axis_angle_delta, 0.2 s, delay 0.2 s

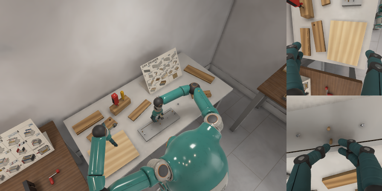R 431 -88 64, -2 1 -100, 13 99 1, 17, tips 0 -18 146, 12 17 146, -12 16 147. L 420 331 336, 28 -23 -93, -96 -2 -28, 126, tips 0 80 143, 12 -79 144, -12 -79 144. Base. Camera -112 448 1403, 48 -36 -80, -61 -79 -2

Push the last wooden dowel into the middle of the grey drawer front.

right position: -0.3 0.9 -0.1; rotation: -0.39 -0.92 -0.04 1.2; gripper: 1.7; thumb: 0.0 0.0 0.0; index: 0.0 0.0 0.0; middle: 0.0 0.0 0.0
left position: 0.0 0.0 0.0; thumb: 0.0 0.1 0.0; index: 0.0 0.0 0.0; middle: 0.0 0.0 0.0
base: 0.0 0.0 0.0
